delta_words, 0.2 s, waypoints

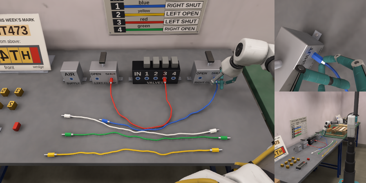R 370 689 620, 1 92 39, -1 39 -92, 40, tips 0 53 154, 7 9 200, -10 10 201. Base. Camera 1594, -1 78 63, 100 2 0

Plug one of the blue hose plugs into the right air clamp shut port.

R down 5 near 12 tipaway 1 close 9t500500500i488496496m511497496 B500501500
